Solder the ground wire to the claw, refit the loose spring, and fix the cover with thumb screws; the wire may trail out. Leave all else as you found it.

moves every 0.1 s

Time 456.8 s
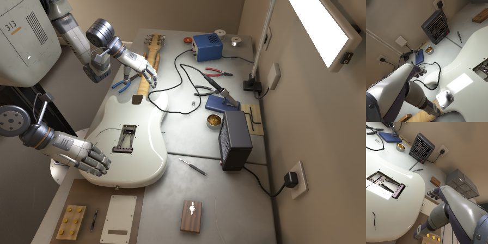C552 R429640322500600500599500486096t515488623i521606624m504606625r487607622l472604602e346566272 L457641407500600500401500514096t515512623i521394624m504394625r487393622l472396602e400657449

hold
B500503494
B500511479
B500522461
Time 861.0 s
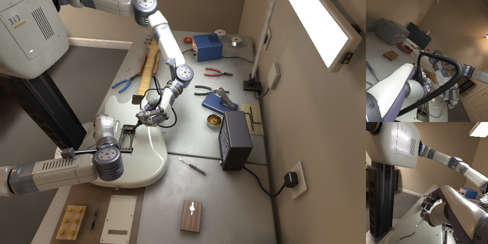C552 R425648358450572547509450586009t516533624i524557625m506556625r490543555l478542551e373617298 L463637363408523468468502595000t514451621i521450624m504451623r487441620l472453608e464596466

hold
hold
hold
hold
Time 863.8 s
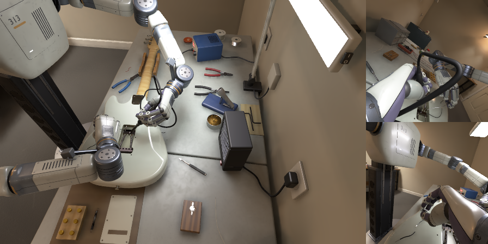C552 R425648358450572547509450586009t516533624i524557625m506556625r490543555l478542551e373617298 L463637363408523468468502595000t514451621i521450624m504451623r487441620l472453608e464596466

hold
hold
hold
hold
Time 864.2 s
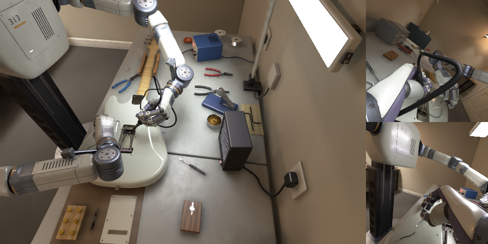C552 R425648358450572547509450586009t516533624i524557625m506556625r490543555l478542551e373617298 L463637363408523468468502595000t514451621i521450624m504451623r487441620l472453608e464596466

hold
hold
Rt502512497i499496499
hold
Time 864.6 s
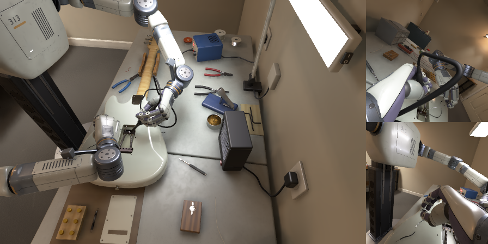C552 R425648358450572547509450586009t516533624i524557626m506556625r490543555l478542551e373617298 L463637363408523469468502595000t514451621i521450624m504451623r487441620l472453608e464596466

hold
hold
Rt500511497i499494498m499495498
hold
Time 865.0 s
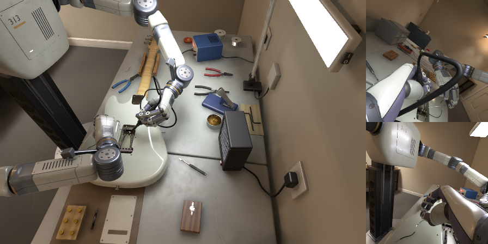C552 R425648358450572547509450586009t516534624i524558626m506557625r490543555l478542551e373617298 L463637363408523468468502595000t514451621i521450624m504451623r487441620l472453608e464596466

hold
hold
hold
hold
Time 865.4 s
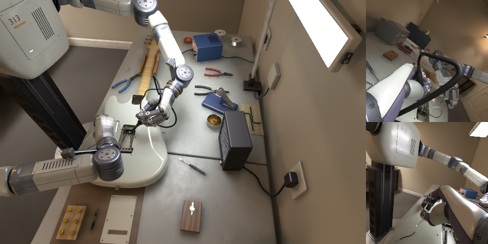C552 R425648358450572547509450586009t516534624i524558626m506557625r490543555l478542551e373617298 L463637363408523468468502595000t514451621i521450624m504451623r487441620l472453608e464596466

hold
hold
hold
hold
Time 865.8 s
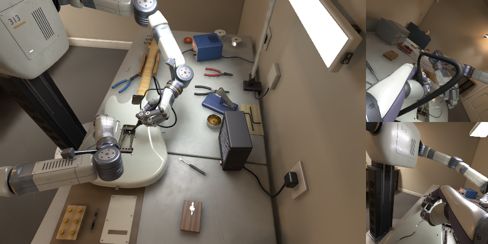C552 R425648358450572547509450586009t516534624i524558626m506557625r490543555l478542551e373617298 L463637363408523468468502595000t514451621i521450624m504451623r487441620l472453608e464596466

hold
hold
hold
L500501500
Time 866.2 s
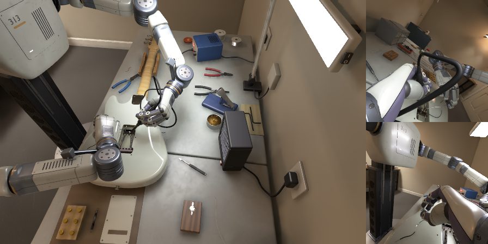C552 R425648358450572547509450586009t516534624i524558626m506557625r490543555l478542551e373617298 L463637363408523468468502595000t514451621i521450624m504451623r487441620l472453608e464596466

hold
hold
hold
hold
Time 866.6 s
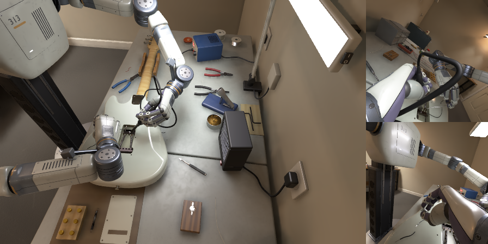C552 R425648358450572547509450586009t516534624i524558626m506557625r490543555l478542551e373617298 L463638363408523468468502595000t514451621i521450624m504451623r487441620l472453608e463597466

hold
Rt499511496
hold
hold
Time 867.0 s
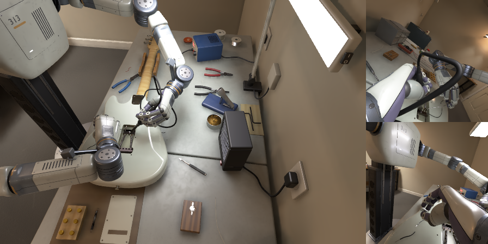C552 R425648358450572547509450586009t515534624i524557626m506557625r490543555l478542551e373617298 L463638363408523468468502595000t514451621i521450624m504451623r487441620l472453608e463597466

hold
hold
hold
hold
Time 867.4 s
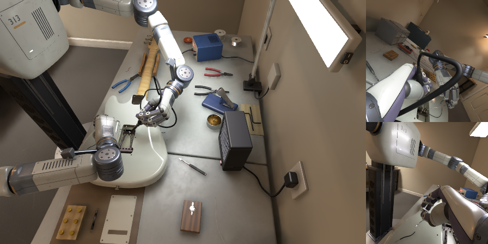C552 R425648358450572547509450586008t515533624i524557626m506557625r490543555l478542551e373617298 L463638363408523468468502595000t514451621i521450624m504451623r487441620l472453608e463597466

hold
hold
hold
hold
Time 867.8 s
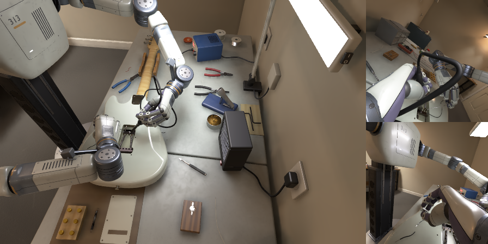C552 R425648358450572547509450586008t515533624i524557626m506557625r490543555l478542551e373617298 L463638363408523468468502595000t514451621i521450624m504451623r487441620l472453608e463597466

hold
hold
hold
hold
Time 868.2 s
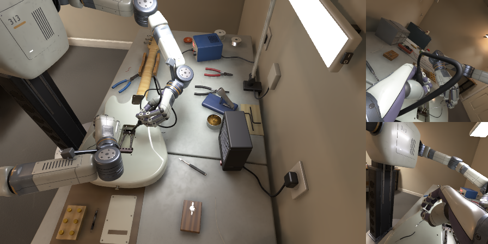C552 R425648358450572547509450586008t515533624i524557626m506557625r490543555l478542551e373617298 L463638363408523468468502595000t514451621i521450624m504451623r487441620l472453608e463597466

hold
hold
hold
hold
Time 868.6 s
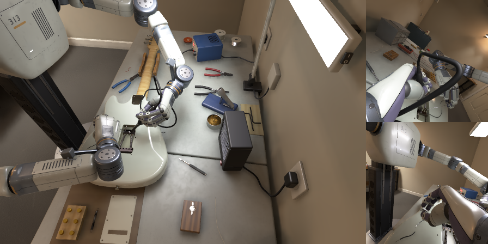C552 R425648358450572547509450586008t515533624i524557626m506557625r490543555l478542551e373617298 L463638363408523468468502595000t514451621i521450624m504451623r487441620l472453608e463597466

hold
hold
hold
hold
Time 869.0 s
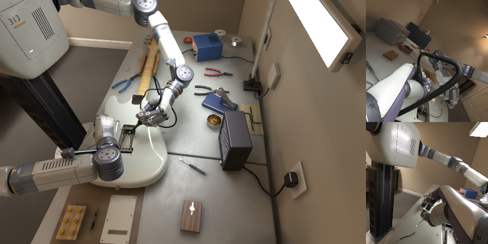C552 R425648358450572547509450586008t515533624i524557626m506557625r490543555l478542551e373617298 L463638363408523468468502595000t514451621i521450624m504451623r487441620l472453608e463597466

hold
Rt501511497
hold
hold
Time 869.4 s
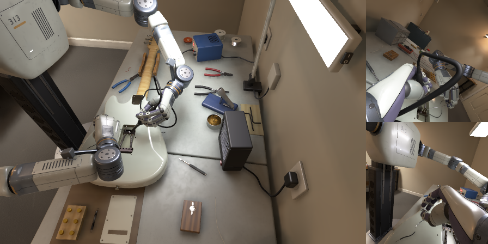C552 R425648358450572547509450586009t515533624i524557626m506557625r490543555l478542551e373617298 L463638363408523468468502595000t514451621i521450624m504451623r487441620l472453608e463597466

hold
hold
hold
hold
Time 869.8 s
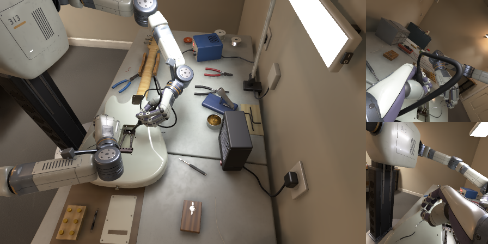C552 R425648358450572547509450586009t515533624i524557626m506557625r490543555l478542551e373617298 L463638363408523468468502595000t514451621i521450624m504451623r487441620l472453608e463597466

hold
hold
hold
hold
